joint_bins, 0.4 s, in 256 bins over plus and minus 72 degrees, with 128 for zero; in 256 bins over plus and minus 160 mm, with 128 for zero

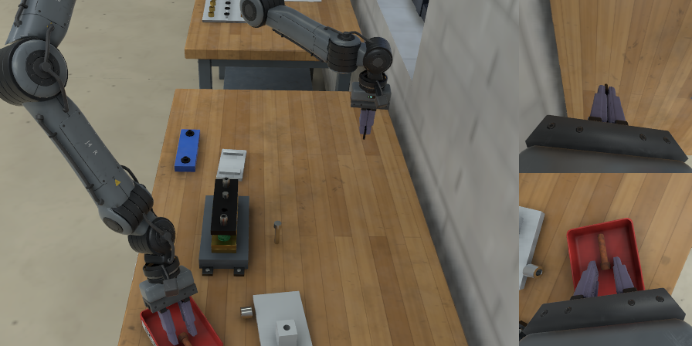R joints 37 50 -102 69 -1 -26 -69, 427 -421 23, 46 -12 -88, -25 -97 0, 30. L joints -9 0 -3 99 41 -90 89, 360 281 142, 0 0 -100, -80 -60 0, 5. Torso joints 730. Base. Camera 991 -834 963, -53 59 -62, 73 68 2

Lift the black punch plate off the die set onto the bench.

134 143 131 154 120 118 128 81 128 128 128 128 128 128 128 0 128 128 128 128
